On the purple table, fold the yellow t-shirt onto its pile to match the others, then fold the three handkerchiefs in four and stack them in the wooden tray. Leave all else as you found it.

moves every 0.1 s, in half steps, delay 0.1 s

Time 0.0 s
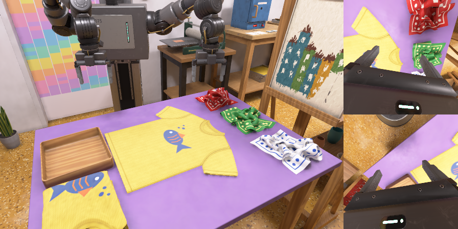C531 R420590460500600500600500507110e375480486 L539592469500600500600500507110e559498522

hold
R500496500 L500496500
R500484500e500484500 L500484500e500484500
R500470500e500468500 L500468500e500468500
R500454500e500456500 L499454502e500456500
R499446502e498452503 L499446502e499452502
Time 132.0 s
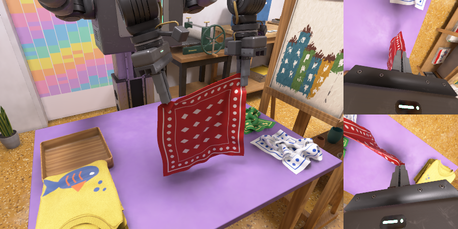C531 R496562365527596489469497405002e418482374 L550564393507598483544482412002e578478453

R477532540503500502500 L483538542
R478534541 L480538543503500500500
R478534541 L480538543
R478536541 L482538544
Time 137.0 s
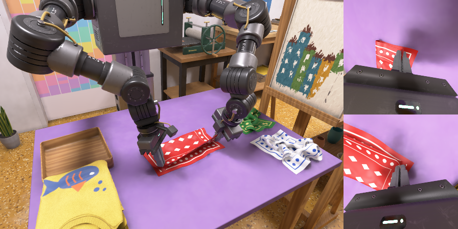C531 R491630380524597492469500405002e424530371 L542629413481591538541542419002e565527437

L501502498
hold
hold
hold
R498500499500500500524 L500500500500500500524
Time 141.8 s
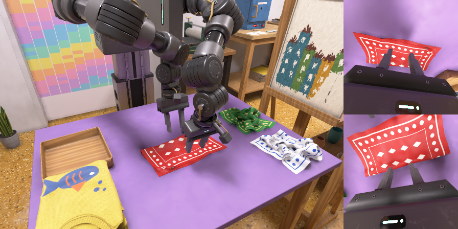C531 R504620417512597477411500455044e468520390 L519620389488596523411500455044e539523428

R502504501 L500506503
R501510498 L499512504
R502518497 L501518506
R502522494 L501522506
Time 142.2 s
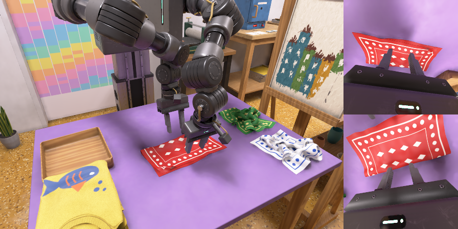C531 R504621417512597477411500455044e468521390 L519621390488596523411500455044e539523428

R502530494 L500530507
R502534491 L498536509498500499500e500532503
R503532492 L498534509e502534507
R503526492 L498528509e500526503
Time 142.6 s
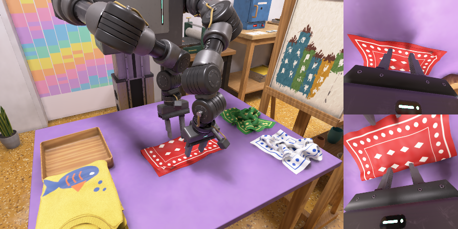C531 R504627415512597477411500454044e467526390 L519627391488597523411500455044e539528429

R502520494 L500518507
R500514497 L501514506
R500506500 L502508501
hold
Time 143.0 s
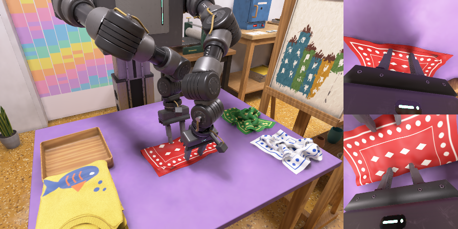C531 R505632414512597477411500454044e467529390 L518632392488597523411500455044e539532430

hold
R500500500
hold
R500502500 L499502502
R500504500 L499504502
R501506498 L499506502
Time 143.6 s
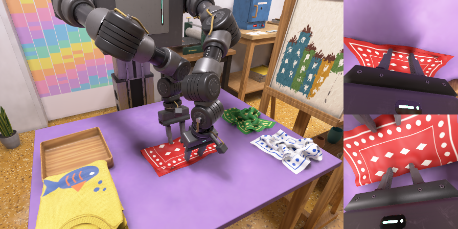C531 R505632414512597477411500455044e467529390 L518633393488597523411500455044e539532430

R501504498 L499506502
R501504498 L499506502
R500506500 L499508502
L499506502
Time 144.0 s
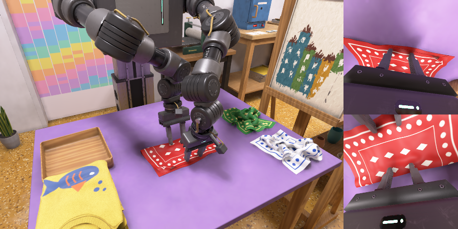C531 R505633414512597477411500455044e467530390 L518633393488597522411500455044e539533430

R501506498500500500492 L499506502502500501493
hold
hold
R500504500 L499506502500500500500
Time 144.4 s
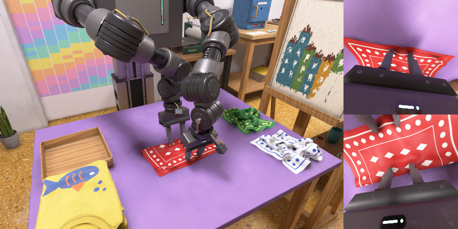C531 R505633414512597477411500455038e467530390 L518633393488597523411500454037e538533430

R498504499
R498506499500500500503
R498506499500500500497 L499506502500500500496
hold
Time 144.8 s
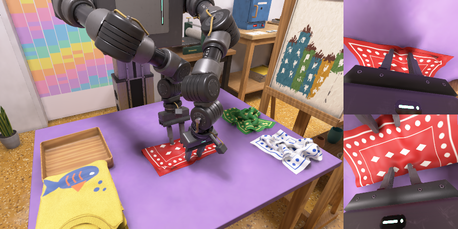C531 R505633414512596477411500455037e467530390 L518633393488597522411500454033e539533430

hold
R500504500
R500504500502500501493 L500506500502500501494
R501506498
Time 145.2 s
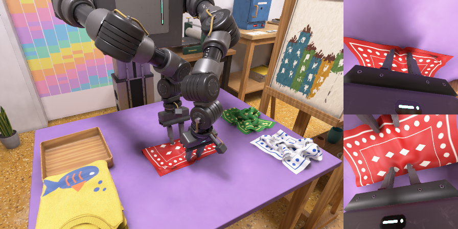C531 R505633414512596477411500455028e467530390 L518633393489597522411500454028e539533430

R500506497500500500496 L502506501500500500495
hold
R500504500500500500494 L500506500500500500495
hold
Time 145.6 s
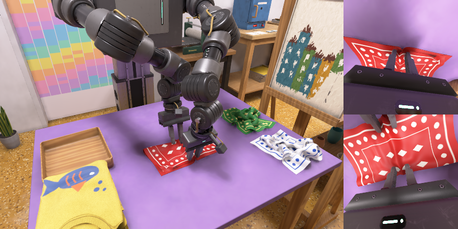C531 R505633414512596477411500455019e467530390 L518633393488597522411500454019e539533430

R500506500500500500495 L500508500502500501494
hold
R500506500502500501493 L502506501500500500493
R503506500502500501493 L500506500500500500493
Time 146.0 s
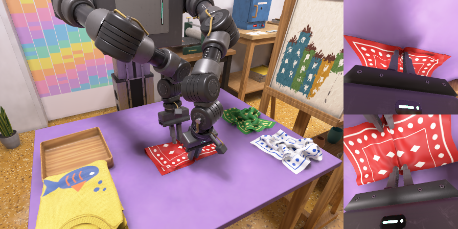C531 R505633414512596476411500455007e467530390 L518633393488597523411500454006e538533430

hold
R500506500
L500508500
R500504500
R500506500 L500506500
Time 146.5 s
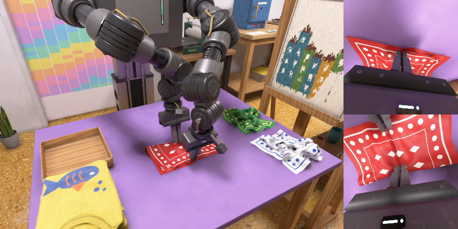C531 R505633414511597477411500455005e467530390 L518633393488597523411500454004e539533430

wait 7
L500508500
hold
hold
L500506500
hold
hold
hold
hold
hold
L500508500
hold
hold
L500506500
hold
hold
hold
hold
L500508500
hold
hold
L500506500
hold
hold
hold
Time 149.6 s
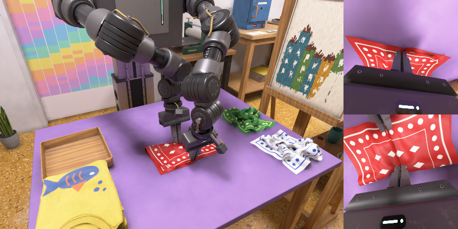C531 R505633414512597477411500455005e467530390 L518633393488597523411500454004e539533430

hold
L500508500
hold
hold
L500506500
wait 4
L500508500
hold
hold
L500506500
hold
hold
hold
R500498500500498500497 L500498500500500500497
R500488500 L498490499500498500500
R500476500501496498500 L498476499500496500500
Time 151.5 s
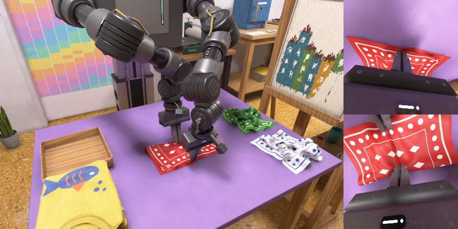C531 R505633414512597477411500454004e467530390 L518633393488597523411500454003e539533430

R500464500501494498500 L500464500500496500500
R500452500500492500500 L500450500500494500500
R500446500500492500500 L499446502501492498500
R500444500500492500500 L498442499500492500500
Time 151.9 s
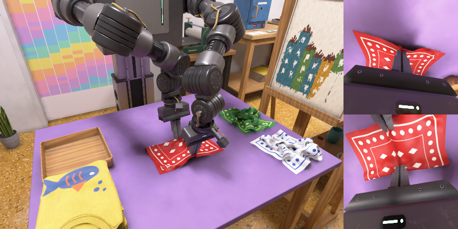C531 R505626413513597478413500451002e466524389 L518626393488597522413500451002e543528430

R500442500500492500500 L497442498502492501500
R497440498500490500500 L498440496502490501500
R495438494500490500500 L498438496502490501500
R492436491502490501500e480438490 L498436493500490500500
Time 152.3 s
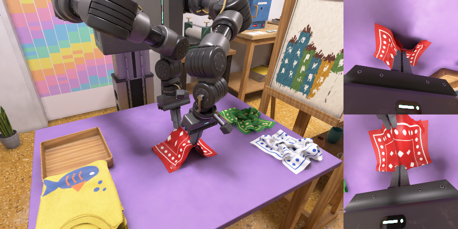C531 R505614413515596478416501446002e464515387 L518614392486597522416500446002e547520430

R491438488502490501500 L498438493500490500500
R488444486500490500500 L496444492500490500500e503456502
R486450482500490500500 L496448492500490500500e498452503
R485458481499486502500 L495458491500486500500
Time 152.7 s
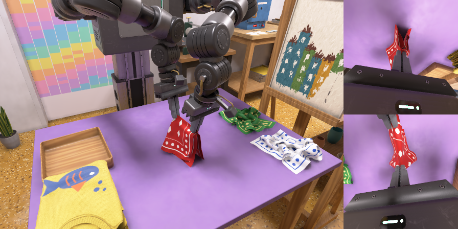C531 R503601411516597480420501440002e459503384 L518601390484597520420500440002e549511430

R484464478499480502500 L493464490499478502500
R483470477496474502500 L493470487498472503500
R480472470496472502500 L494472485496468505500
R476474466495472504500 L491474483496468505500
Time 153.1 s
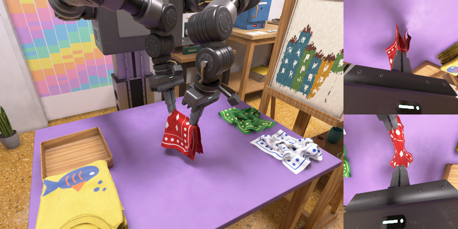C531 R500593406518596481429499430002e452496381 L516593388481597517429499429002e551506432

R472476461495470504500 L489476481496468502500
R470480457496470505500 L485480481496468502500
R468484453498472503500 L485482481495468504500
R471488455496476502500 L487488480496472505500
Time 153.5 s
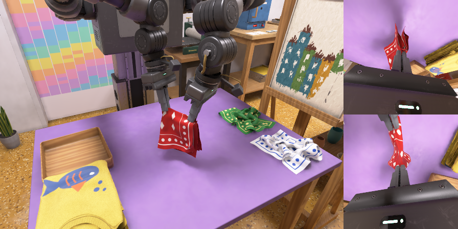C531 R494588398519596481446495416002e440492377 L514588384476597509448495415002e555505433

R474494462496478502500 L491492483498476503500
R481496473499484502500 L491496488499484502500
R486498479499488502500 L493498490497488500500
hold
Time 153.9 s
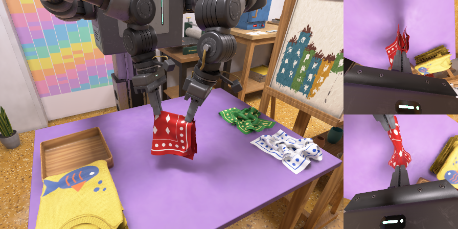C531 R489586390521596483459492409002e429492373 L512586381473596503463493407002e557506433

hold
R500500500
hold
L499500502500498500500
